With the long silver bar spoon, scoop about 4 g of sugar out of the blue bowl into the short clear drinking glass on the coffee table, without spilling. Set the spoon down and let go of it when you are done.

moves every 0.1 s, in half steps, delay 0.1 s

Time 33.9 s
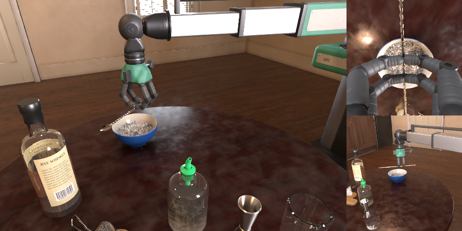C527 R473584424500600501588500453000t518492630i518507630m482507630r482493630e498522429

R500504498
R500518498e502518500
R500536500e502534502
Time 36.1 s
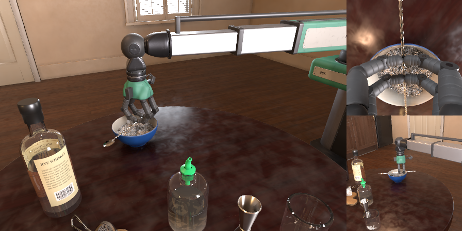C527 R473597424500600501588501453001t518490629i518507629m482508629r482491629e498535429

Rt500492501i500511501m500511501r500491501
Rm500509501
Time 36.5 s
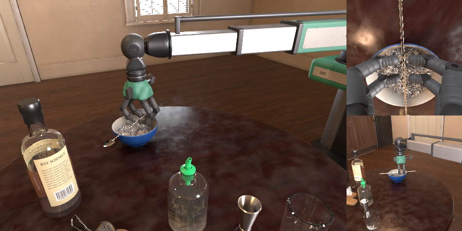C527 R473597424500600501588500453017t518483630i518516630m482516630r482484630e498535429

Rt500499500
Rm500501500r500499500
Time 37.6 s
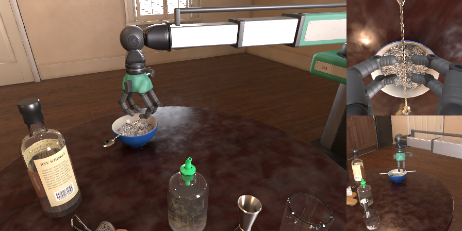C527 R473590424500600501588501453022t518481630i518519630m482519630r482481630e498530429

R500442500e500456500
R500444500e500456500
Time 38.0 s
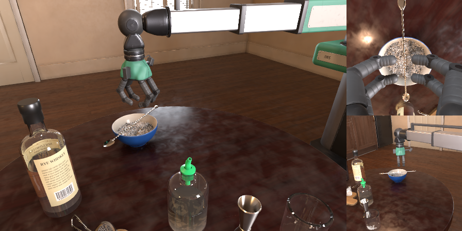C527 R473580424500600501588501453022t518481630i518519630m482519630r482481630e498520429

R500444500e500456500
R500452500e500456500
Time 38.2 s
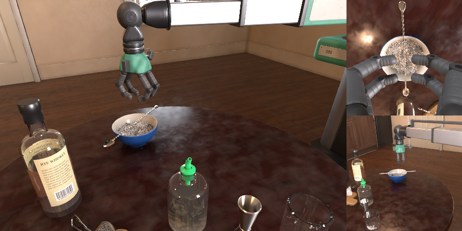C527 R473575424500600501588501453022t518481630i518519630m482519630r482481630e498515429

R500466500e500466500
hold
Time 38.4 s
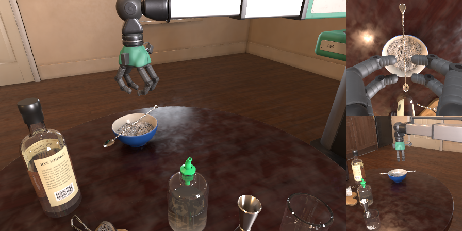C527 R473570424500600501588501453022t518481630i518519630m482519630r482481630e498510429

hold
hold
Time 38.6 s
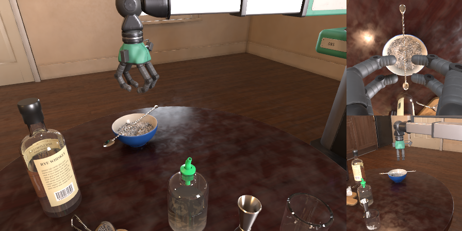C527 R473569424500600501588501453023t518481630i518519630m482519630r482481630e498508429

hold
hold
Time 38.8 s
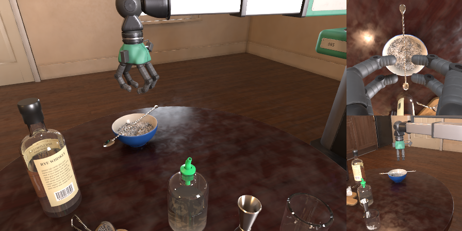C527 R473569424500600501588501453023t518481630i518519630m482519630r482481630e498508429

hold
hold
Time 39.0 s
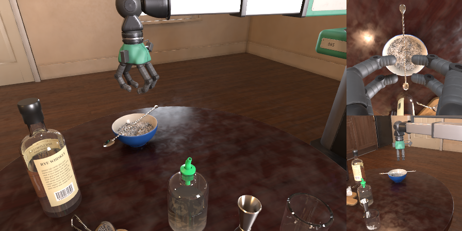C527 R473569424500600501588501453023t518481630i518519630m482519630r482481630e498508429

hold
hold
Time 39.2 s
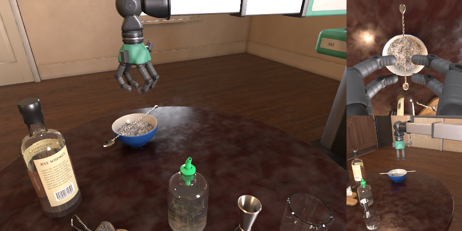C527 R473569424500600501588501453023t518481630i518519630m482519630r482481630e498508429

hold
hold
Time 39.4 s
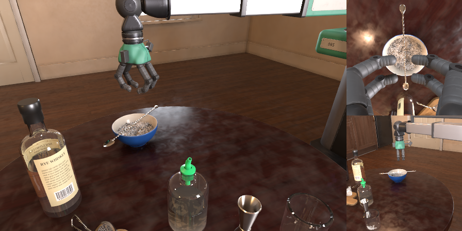C527 R473569424500600501588501453023t518481630i518519630m482519630r482481630e498508429

done
